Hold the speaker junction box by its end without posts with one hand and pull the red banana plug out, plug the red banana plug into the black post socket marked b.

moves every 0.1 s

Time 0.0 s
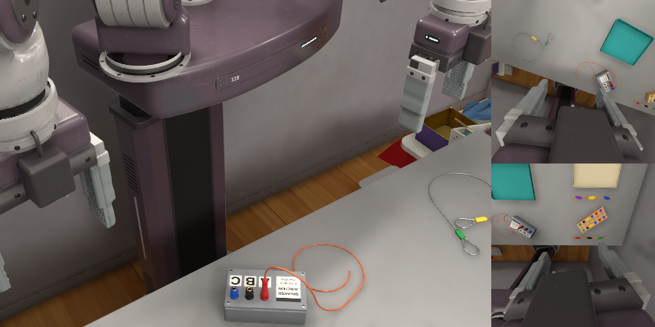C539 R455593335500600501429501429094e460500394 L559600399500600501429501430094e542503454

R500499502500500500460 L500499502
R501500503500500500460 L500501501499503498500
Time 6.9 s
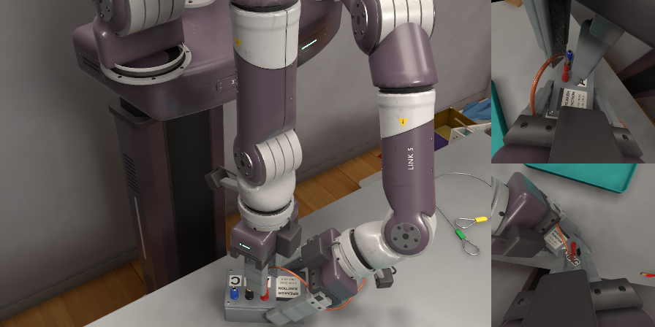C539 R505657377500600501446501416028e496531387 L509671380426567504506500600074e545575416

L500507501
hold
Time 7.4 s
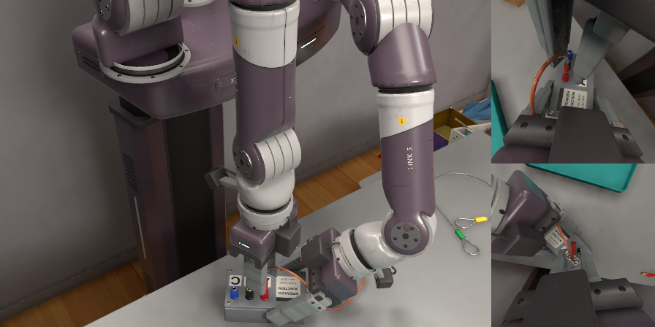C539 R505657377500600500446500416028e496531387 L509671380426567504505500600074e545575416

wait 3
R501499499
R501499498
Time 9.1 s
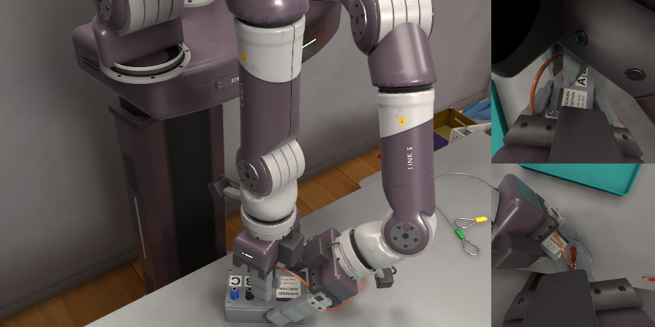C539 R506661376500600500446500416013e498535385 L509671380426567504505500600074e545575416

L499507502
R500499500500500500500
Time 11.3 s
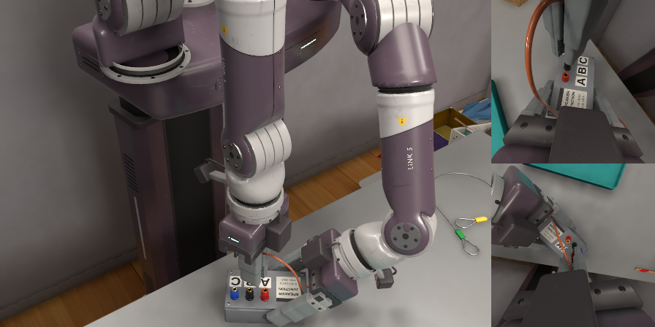C539 R501654376500600500446500416007e493528387 L509671380426567504505500600074e545575416

R497505500
R500503500
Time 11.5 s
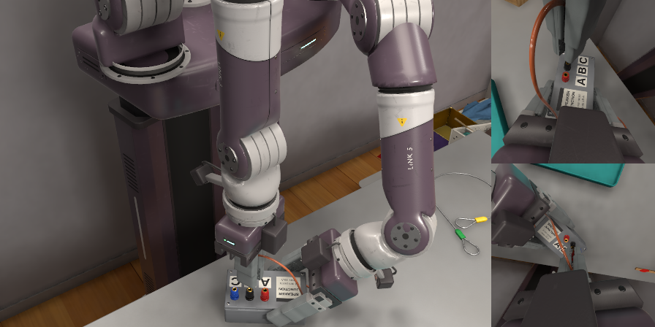C539 R500655376500600500446500416007e493529386 L509671380426567504505500600074e545575416

R501502500
hold
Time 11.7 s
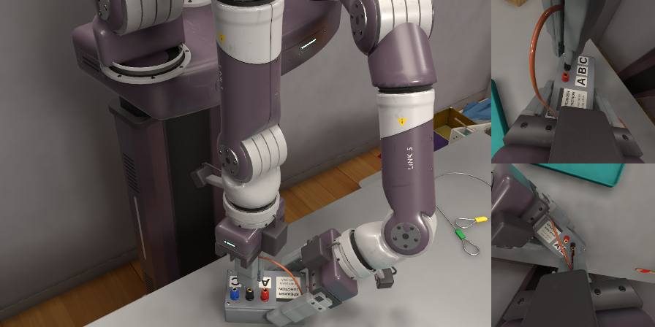C539 R500656376500600500446500416007e493530386 L509671380426567504505500600074e545575416

hold
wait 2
R501500500
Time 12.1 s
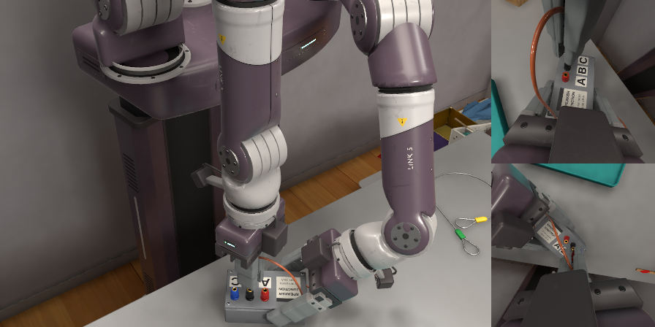C539 R500656376500600500446500416007e493530386 L509671380426567504505500600074e545575416

R502502500
R501503500
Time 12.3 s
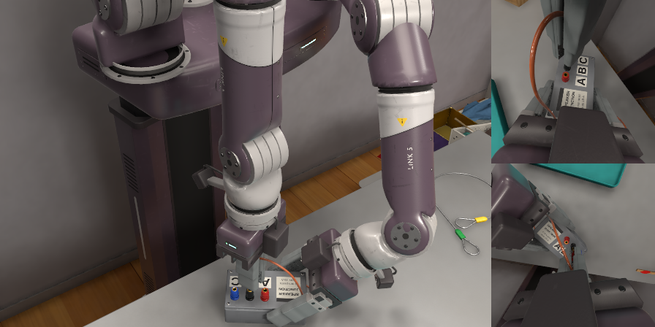C539 R500656376500600500446500416007e493530386 L509671380426567504505500600074e545575416

R500504501
R500504500
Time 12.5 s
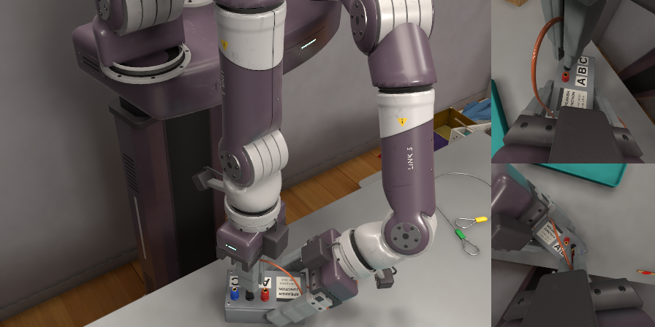C539 R500657376500600500446500416007e494531386 L509671380426567504505500600074e545575416

R500505500
R500505501
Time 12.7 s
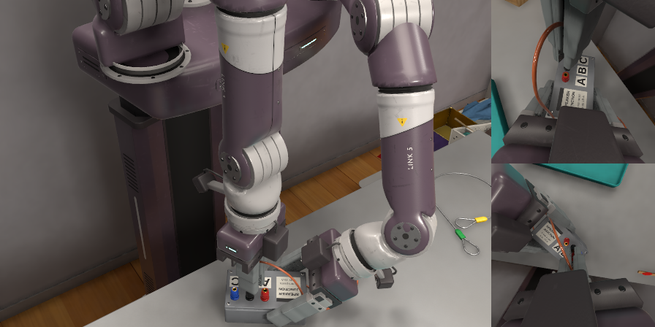C539 R500658376500600500446500416007e494532385 L509671380426567504505500600074e545575416

R500506501
R500506500
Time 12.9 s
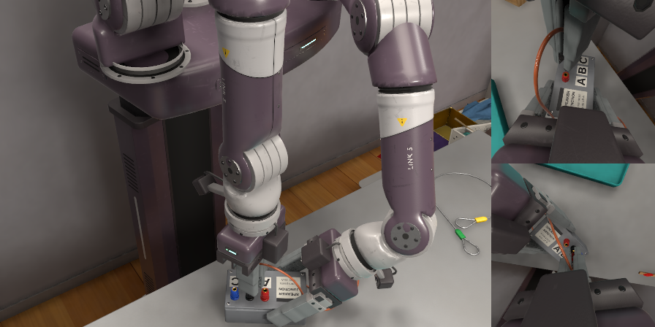C539 R500659376500600500446500416007e494533385 L509671380426567504505500600074e545575416

R500505500
R500506501
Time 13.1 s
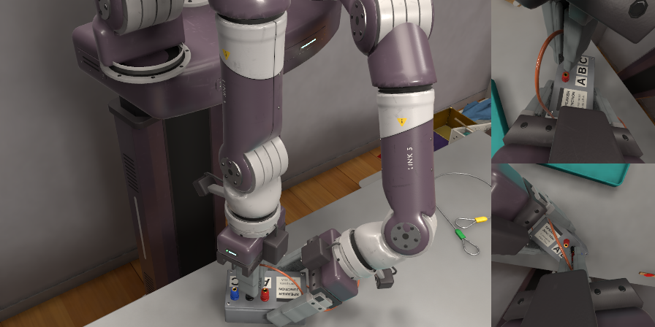C539 R500660376500600500446500416007e494533385 L509671380426567504505500600074e545575416

R500508501
R500509500
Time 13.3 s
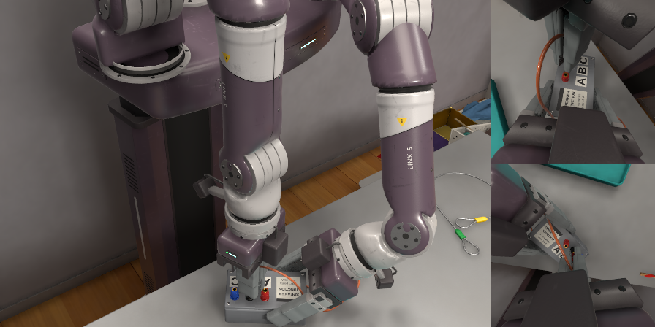C539 R500661376500600500446500416007e494534385 L509671380426567504505500600074e545575416

R500507500
hold
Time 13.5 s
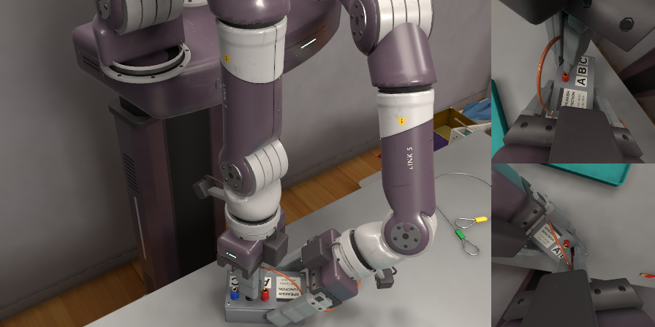C539 R500661376500600500446500416007e494535385 L509671380426567504505500600074e545576416

hold
R500503501 L499503503
R500500501500500500513 L499500503500501500510
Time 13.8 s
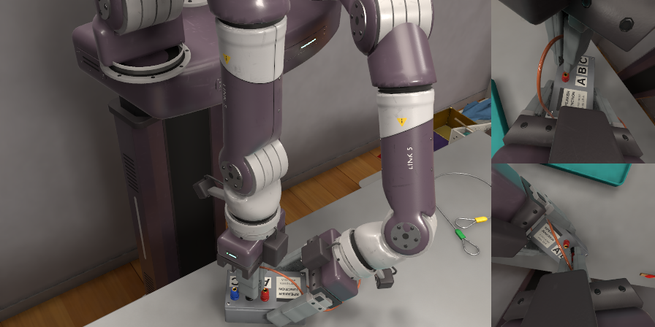C539 R500661376500600500446500416007e494534385 L509671380426567504505500600074e545575416

R500499501 L499499503
hold
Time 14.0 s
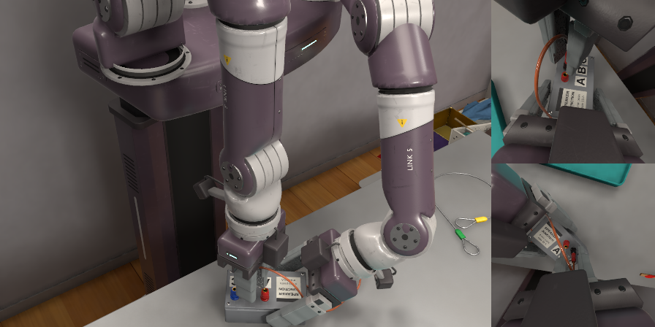C539 R501661376500600500446500416020e494534385 L509671380426568504506500600084e545575416

hold
R500497502500500500515 L501498502500500500510
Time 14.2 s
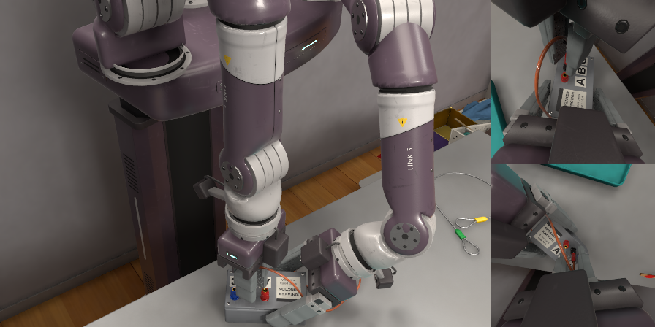C539 R500661376500600500446500416020e494534386 L509671380426568504506500600084e545575416

R500489501 L508492501500500498500
R499479501 L517485500499500495500
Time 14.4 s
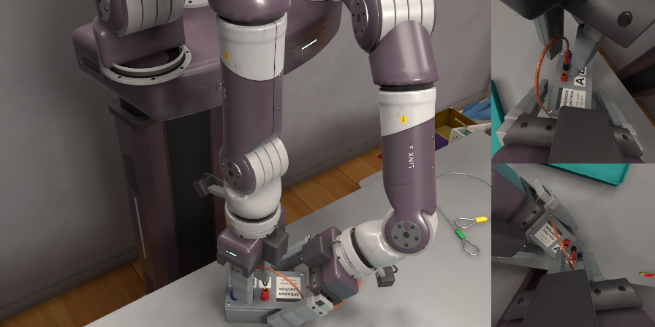C539 R500659376500600500446500416035e494532386 L510670380427568505506500600094e545573416

R495466504 L526474500499500493500
R491456508 L532466500500500492500
